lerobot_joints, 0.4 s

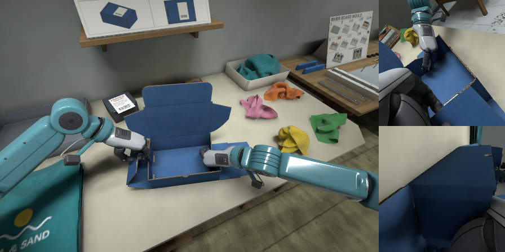R joints 55 45 -78 113 31 -29 -32, 493 -74 821, 72 8 -69, -12 99 0, 0, tips 16 38 124, 22 50 125, 2 49 124. L joints 43 45 -37 116 76 -79 -29, 428 162 886, 1 2 -100, -21 98 2, 1, tips 17 -32 109, 19 -50 108, 6 -45 64. Torso joints 273. Base. Head 0 47. Camera 159 1 1328, 68 0 -73, 0 -100 0
{"right_j1.pos": 54.7, "right_j2.pos": 45.5, "right_j3.pos": -77.9, "right_j4.pos": 113.1, "right_j5.pos": 30.5, "right_j6.pos": -29.5, "right_j7.pos": -32.0, "right_grip.pos": 0, "right_thumb_x.pos": 15.6, "right_thumb_y.pos": 38.0, "right_thumb_z.pos": 123.8, "right_index_x.pos": 21.8, "right_index_y.pos": 49.8, "right_index_z.pos": 125.2, "right_middle_x.pos": 1.9, "right_middle_y.pos": 49.0, "right_middle_z.pos": 124.1, "left_j1.pos": 43.3, "left_j2.pos": 44.7, "left_j3.pos": -36.5, "left_j4.pos": 115.9, "left_j5.pos": 76.1, "left_j6.pos": -79.2, "left_j7.pos": -29.1, "left_grip.pos": 1, "left_thumb_x.pos": 17.3, "left_thumb_y.pos": -31.7, "left_thumb_z.pos": 108.9, "left_index_x.pos": 19.5, "left_index_y.pos": -50.0, "left_index_z.pos": 107.6, "left_middle_x.pos": 6.2, "left_middle_y.pos": -45.1, "left_middle_z.pos": 63.9, "t1.pos": 273.2, "forward.pos": 0.0, "left.pos": 0.0, "turn_left.pos": 0.0, "pan.pos": -0.1, "tilt.pos": 47.1}

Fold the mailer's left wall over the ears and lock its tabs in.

{"right_j1.pos": 53.7, "right_j2.pos": 45.2, "right_j3.pos": -78.0, "right_j4.pos": 112.0, "right_j5.pos": 29.5, "right_j6.pos": -28.4, "right_j7.pos": -32.2, "right_grip.pos": 0, "right_thumb_x.pos": 19.4, "right_thumb_y.pos": 67.1, "right_thumb_z.pos": 109.6, "right_index_x.pos": 18.3, "right_index_y.pos": 29.9, "right_index_z.pos": 114.7, "right_middle_x.pos": 4.4, "right_middle_y.pos": 40.7, "right_middle_z.pos": 119.5, "left_j1.pos": 41.9, "left_j2.pos": 43.1, "left_j3.pos": -32.2, "left_j4.pos": 116.6, "left_j5.pos": 81.6, "left_j6.pos": -74.0, "left_j7.pos": -30.3, "left_grip.pos": 0, "left_thumb_x.pos": 19.3, "left_thumb_y.pos": -45.5, "left_thumb_z.pos": 98.1, "left_index_x.pos": 23.5, "left_index_y.pos": -34.6, "left_index_z.pos": 94.4, "left_middle_x.pos": 6.1, "left_middle_y.pos": -45.1, "left_middle_z.pos": 63.8, "t1.pos": 272.5, "forward.pos": 0.0, "left.pos": 0.1, "turn_left.pos": 0.0, "pan.pos": -0.1, "tilt.pos": 47.0}
